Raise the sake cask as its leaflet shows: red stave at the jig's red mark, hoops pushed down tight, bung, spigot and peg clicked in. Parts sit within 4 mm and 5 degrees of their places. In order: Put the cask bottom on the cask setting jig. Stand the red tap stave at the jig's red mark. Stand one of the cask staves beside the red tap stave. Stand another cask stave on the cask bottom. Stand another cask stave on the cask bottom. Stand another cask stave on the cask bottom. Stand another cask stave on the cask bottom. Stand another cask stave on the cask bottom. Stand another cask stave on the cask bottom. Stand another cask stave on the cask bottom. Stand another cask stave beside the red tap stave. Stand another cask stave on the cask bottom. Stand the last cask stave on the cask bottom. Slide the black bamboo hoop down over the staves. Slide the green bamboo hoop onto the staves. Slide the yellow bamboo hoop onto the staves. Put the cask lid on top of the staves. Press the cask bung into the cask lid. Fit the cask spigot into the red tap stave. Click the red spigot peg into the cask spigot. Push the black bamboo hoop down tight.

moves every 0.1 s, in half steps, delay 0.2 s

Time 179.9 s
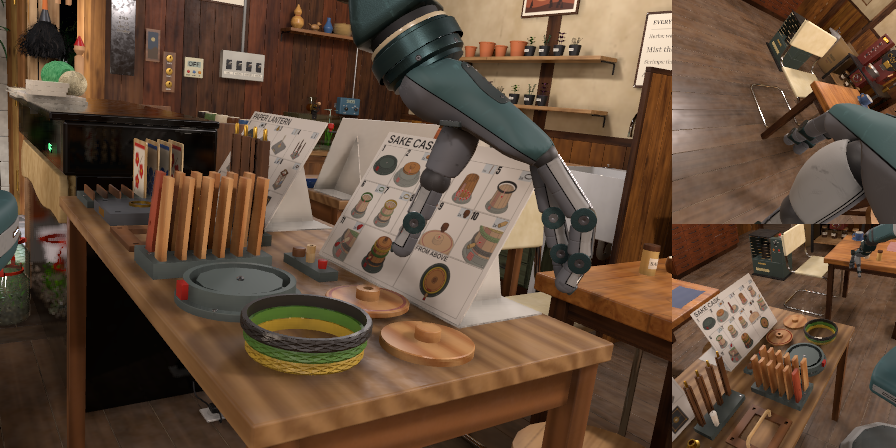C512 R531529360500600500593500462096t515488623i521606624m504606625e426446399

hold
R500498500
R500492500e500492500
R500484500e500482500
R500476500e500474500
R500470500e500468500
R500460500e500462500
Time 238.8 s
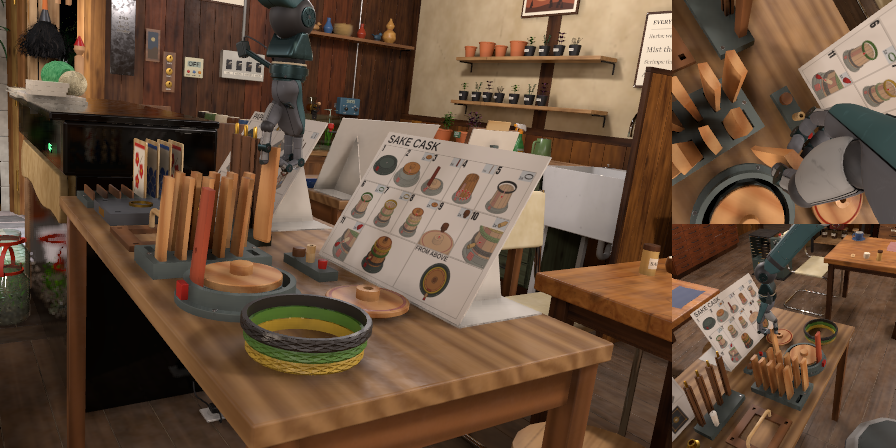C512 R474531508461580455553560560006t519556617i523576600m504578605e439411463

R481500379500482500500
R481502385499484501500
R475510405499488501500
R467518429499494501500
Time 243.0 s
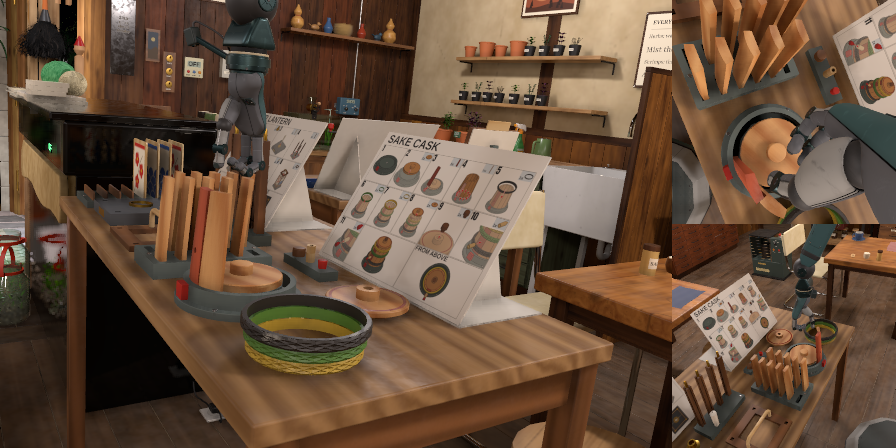C512 R462530482466580451545560566013t517549621i523576600m504578605e438395453

R502500623501538499500
R505504620501536499500
R504512610501534499500
R503532575501524499500
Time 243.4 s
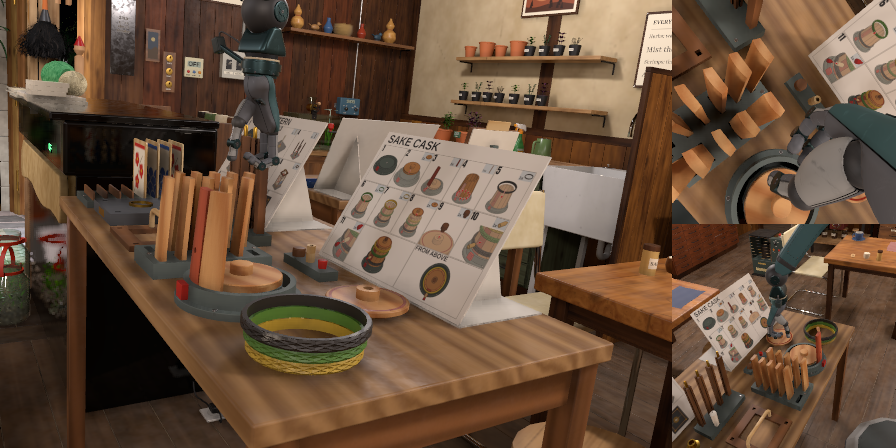C512 R463530513452579463563561549013t517549621i523576600m504578605e434409466

R501552535501512499500
R500558511
R499554501
R492542494
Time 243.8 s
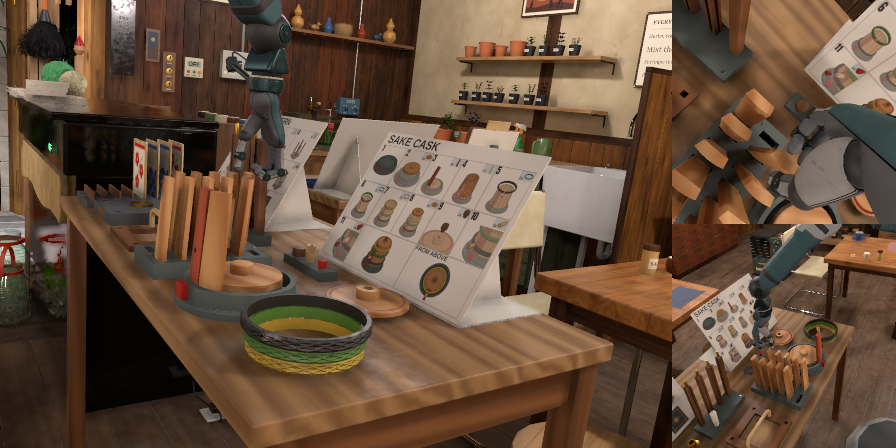C512 R463540524448579468568561541013t517549621i523576600m504578605e434422471

R485528490
R487516490
hold
hold
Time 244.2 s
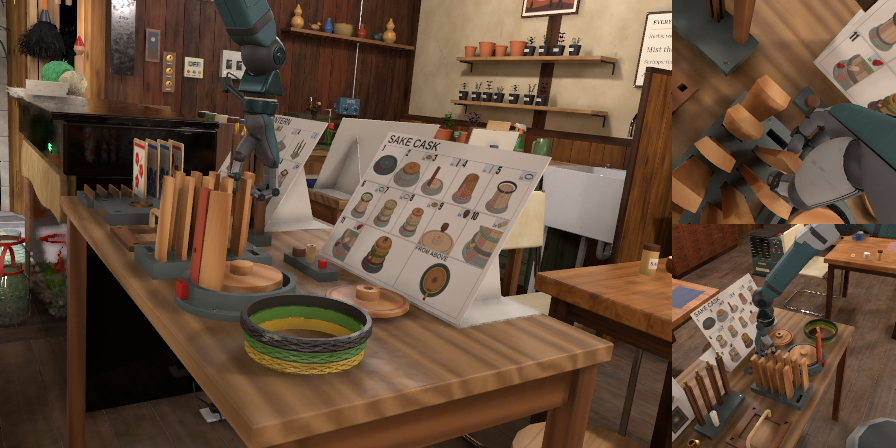C512 R461546523448580469568560541013t517549621i523576600m504578605e434425472

hold
Rt502507496
hold
Rt501507496
Rt501507496
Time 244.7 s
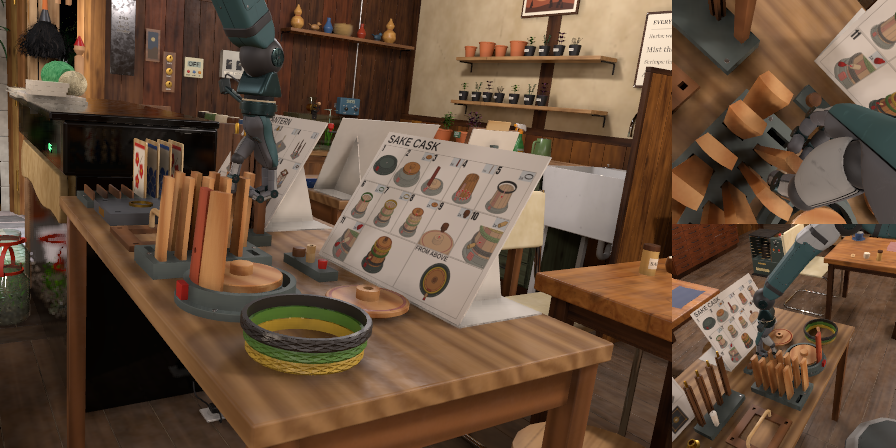C512 R461547523449580469568560541012t517550620i523576600m504578605e434425472

Rt501507496
Rt501507496
Rt501507496i500499500
Rm500499500
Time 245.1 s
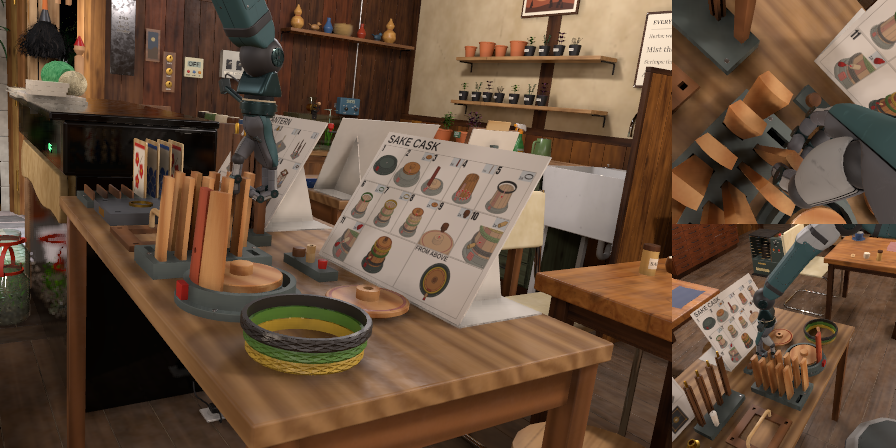C512 R461547523449580469568560541006t519556617i523576600m504579605e434425472

hold
Rt502506496
hold
hold
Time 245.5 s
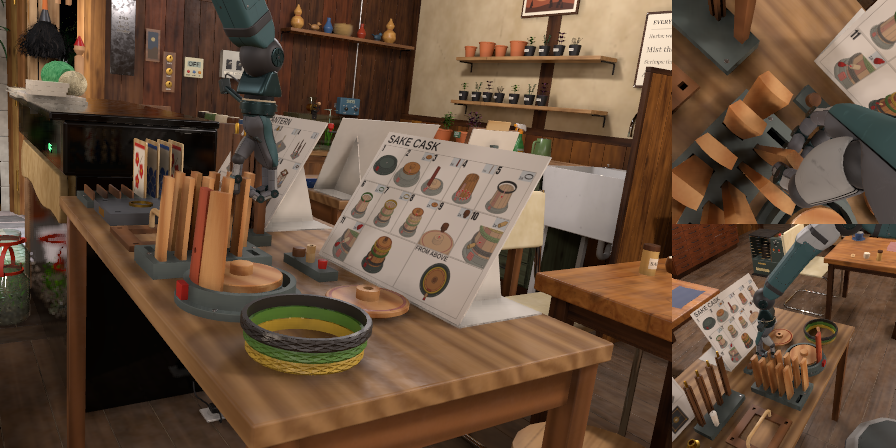C512 R461547523449580469568560541006t519557617i523577600m504579605e434425472

R500482500
R501462499500498500500
R509442489500490500500
R519432473500478500500
R532442447500460500500
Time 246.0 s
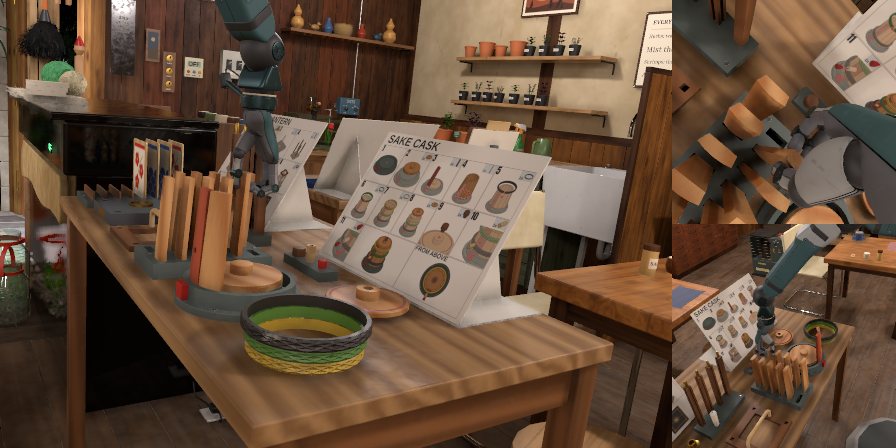C512 R461543523449580469568560542006t519557617i523577600m504579605e434422472

R539462420499444501500
R534482400499436501500
R524494390500436500500
R517498386500438500500
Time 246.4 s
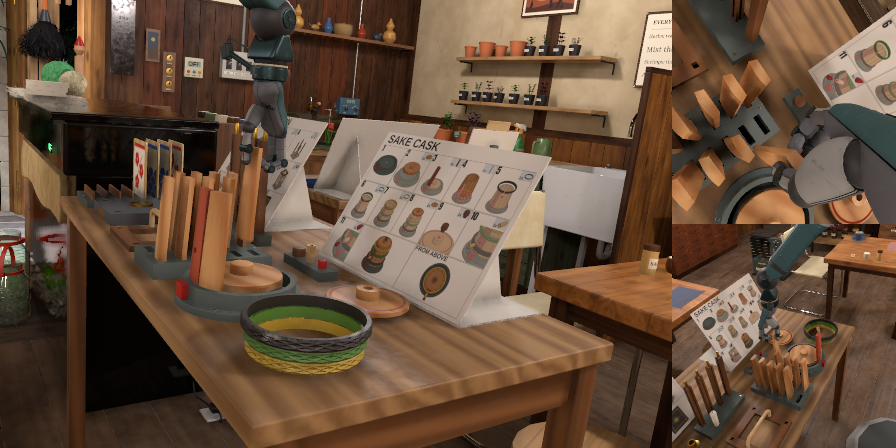C512 R467531511460580456554560559006t520557617i523577600m504579605e436410465

R516500384499438501500
R516500384499440501500
R514502388499444501500
R504510404499462501500
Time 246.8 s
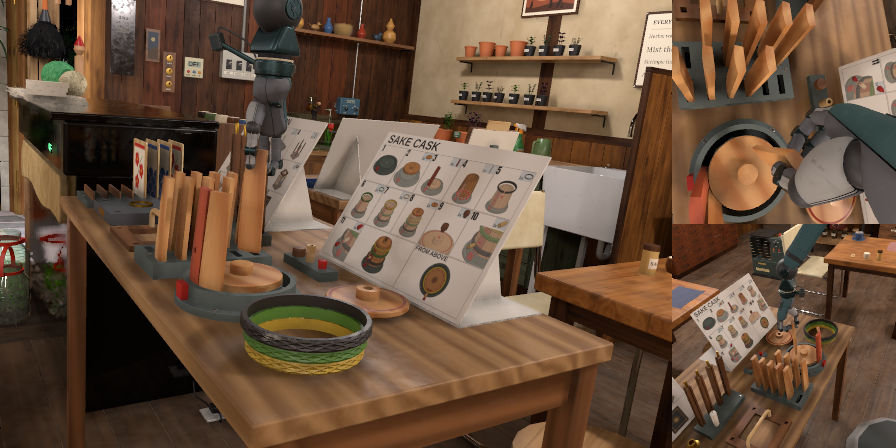C512 R473531486485580442521560577006t520557617i523577600m504579605e440401456

R494518425500482500500
R489520449
R491516467
R493510484499502501500
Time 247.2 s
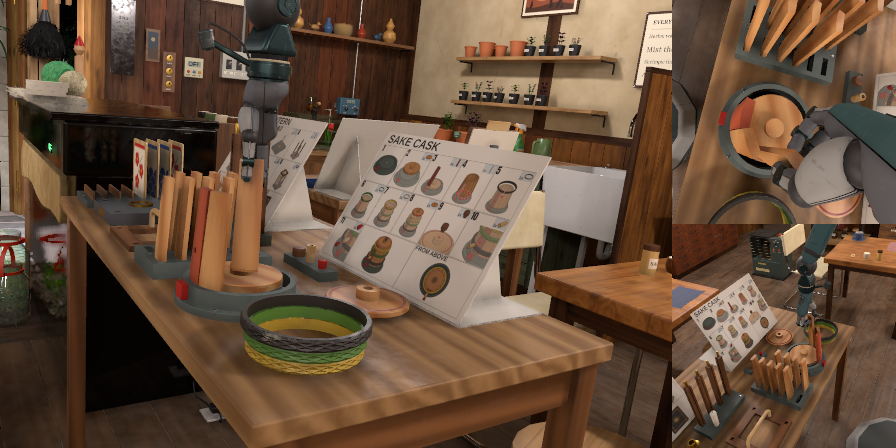C512 R474533465502580440498560580006t520557617i523577600m504579605e444396447

hold
hold
R500500500
hold
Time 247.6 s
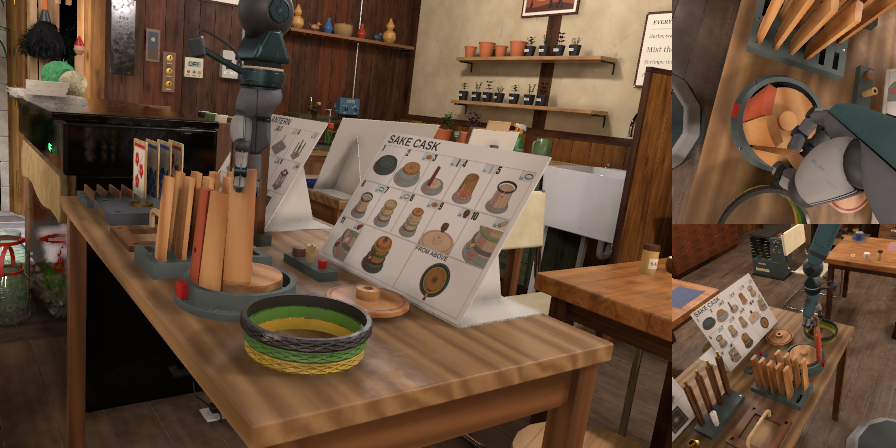C512 R473535461501580440498560580006t520557617i523577600m504579605e445397446

R497504503500496500500
R494508506500492500500
R493512504
R497518500
R500522497
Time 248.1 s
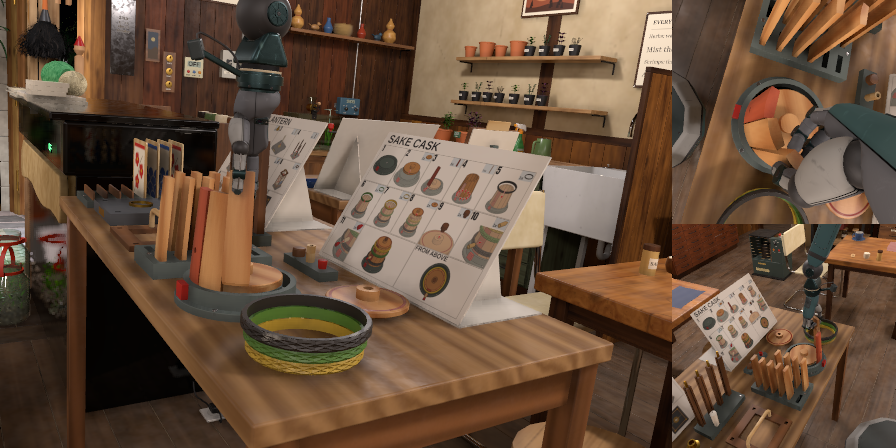C512 R472536462503580440495560580006t520557617i523577600m504579605e445397447

R500526497
R500530500
R500532500
R499520499
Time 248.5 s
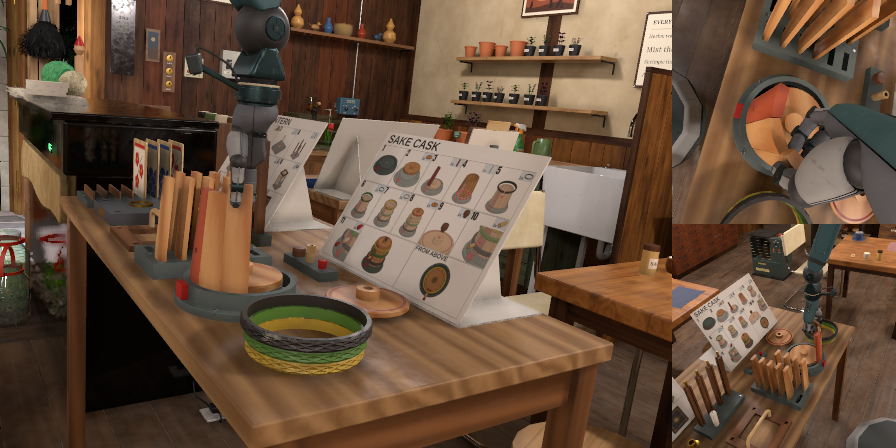C512 R472542461503580440495560580006t520557617i523577600m504579605e447401448

hold
hold
hold
Rt498493504i500499500
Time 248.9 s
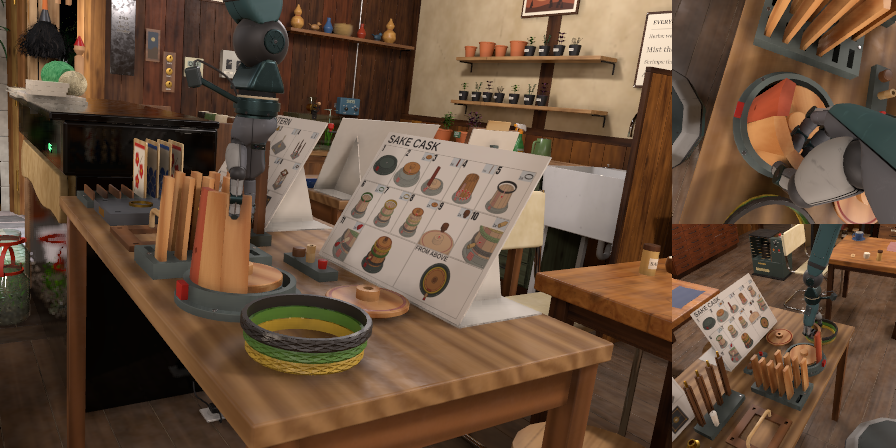C512 R472545461503580440495560580006t520557616i523577599m504579605e448404449

Ri500499500
Rt497493503i500501500
Rt498495502i500501500m500501500
Rt499499501
Rt500501500
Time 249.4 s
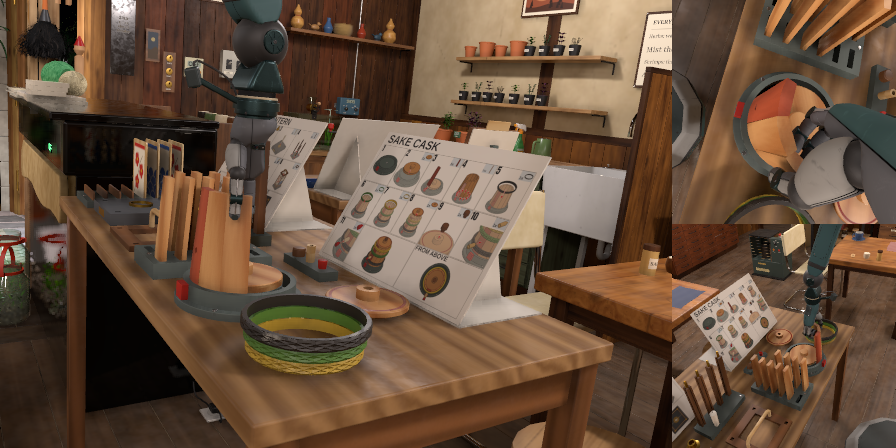C512 R472545461503580440495560580011t518551620i523576599m504578605e448404449

hold
hold
hold
R501482501
R500460503
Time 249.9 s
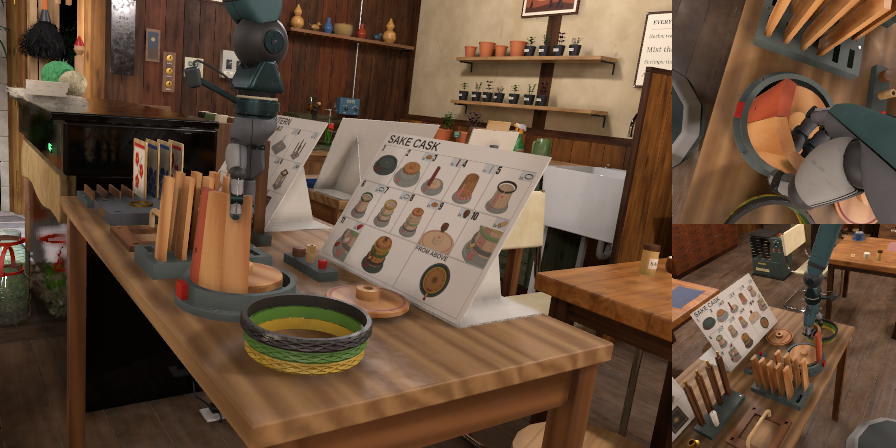C512 R472545461503580440495560580013t517550620i523577599m504579605e448404449

R497434511500504500500
R491422528500514500500
R483448566500534500500
R472484600499554501500
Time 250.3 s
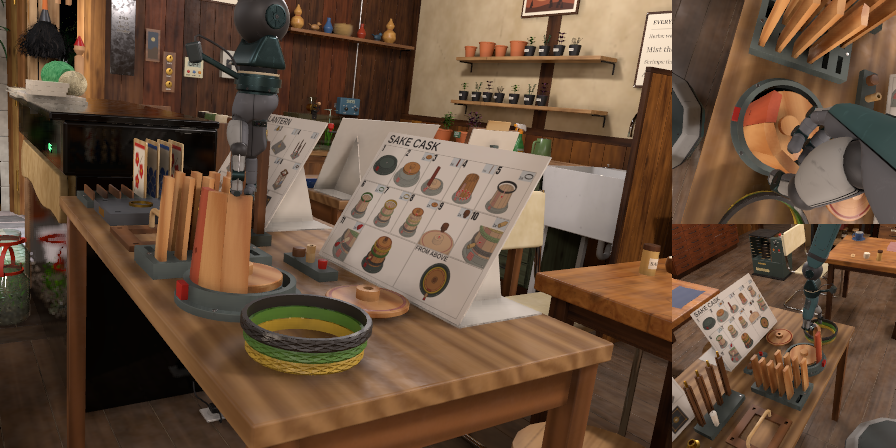C512 R472535463502580440497560580013t517550620i523577599m504579605e445398448

R468500620499564501500
R468502620500566500500
R467500615501566499500
R469500614501568499500
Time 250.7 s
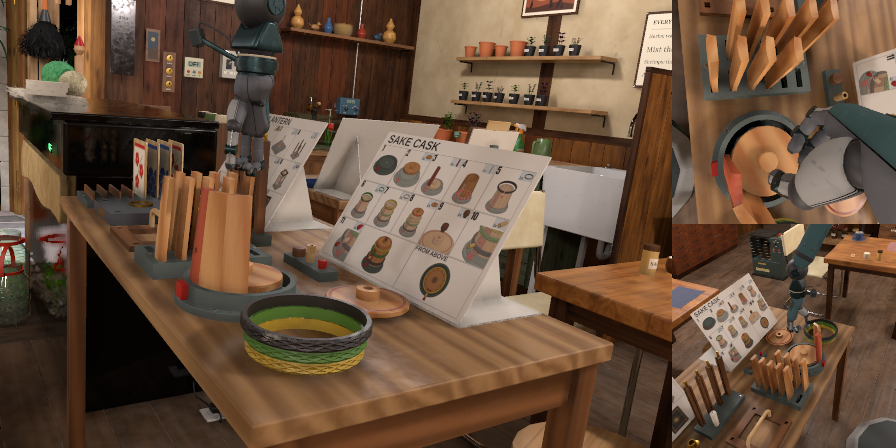C512 R465530485478579443528561574013t517550620i523577599m504579605e438397455

R471502614500566500500
R473508607500562500500
R480528575501544499500
R488550539501524499500
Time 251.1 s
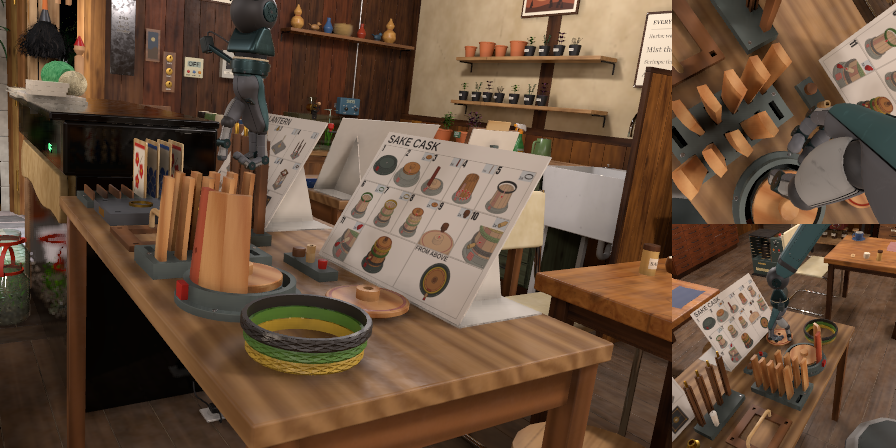C512 R457531511454579460560561552013t517550620i523577599m504579605e433404465

R497558514501510499500
R500554503
R494544497
R489532491
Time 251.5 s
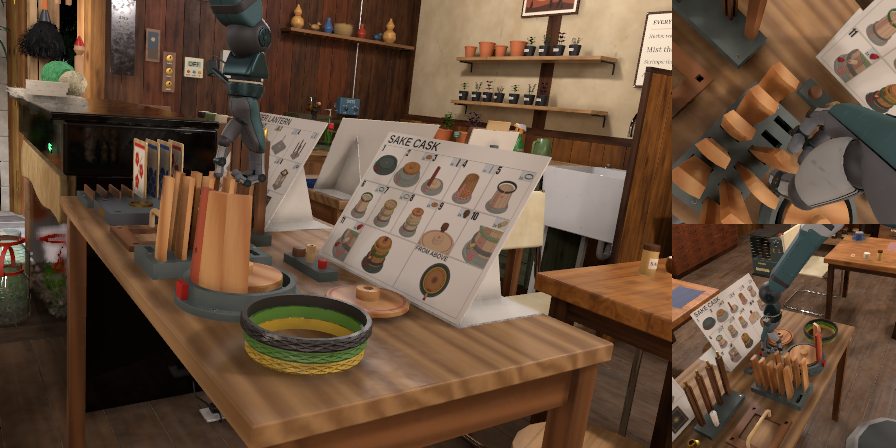C512 R455542519448580469568561541013t517550620i523577599m504579605e432417471

R490516493
R496506496
hold
hold
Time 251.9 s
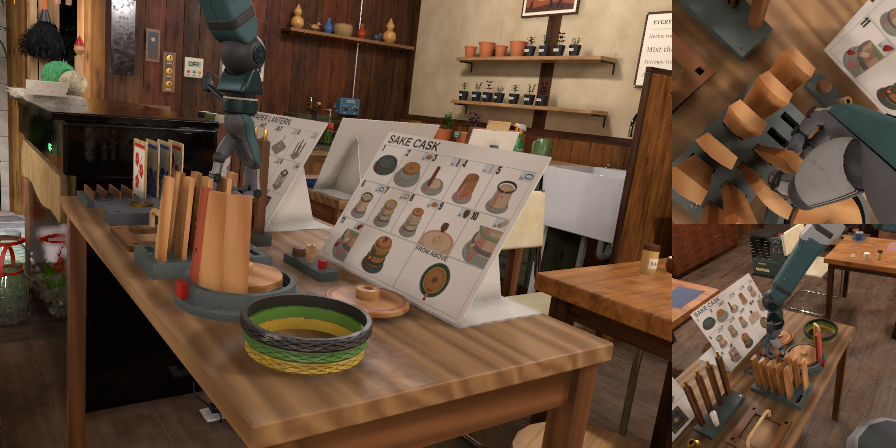C512 R453547518448580469568560541013t517550620i523577599m504579605e432419472

Rt502507496
hold
Rt502507496
Rt501507496
Rt501507496
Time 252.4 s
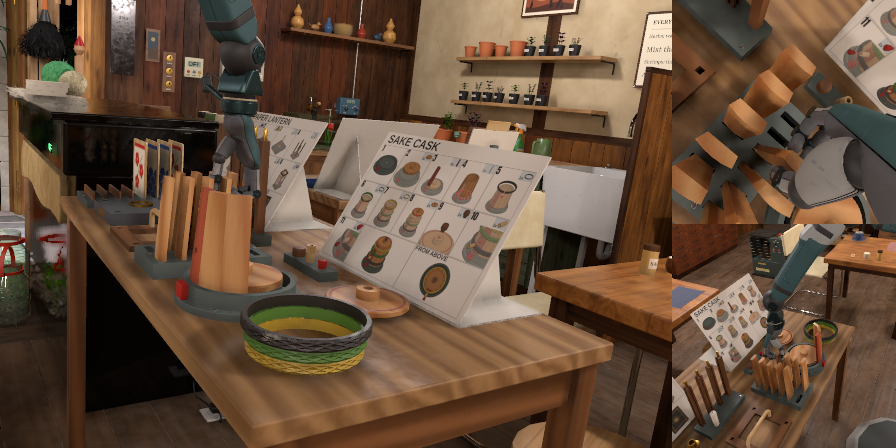C512 R453547518449580469568560541007t519556617i523577599m504579605e432419472

hold
Ri500499500m500499500
hold
hold
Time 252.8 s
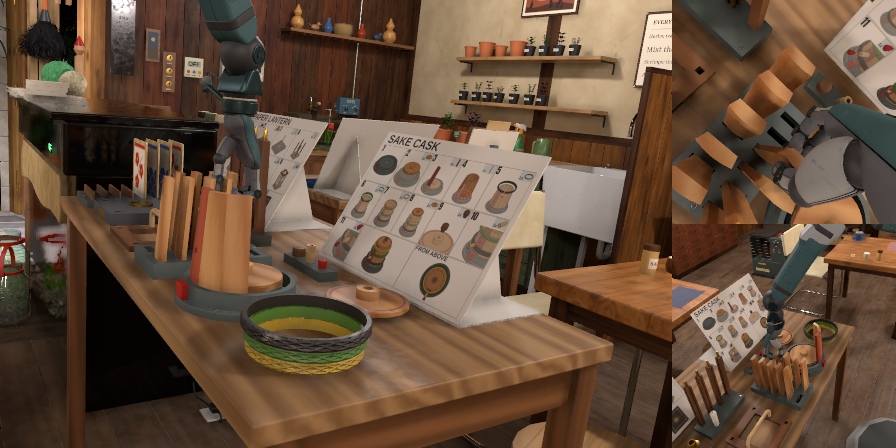C512 R453547518449580469568560541006t519558616i523578599m504580605e432419472

R500482500
R501464499500498500500
R509442492500492500500
R517432478500480500500
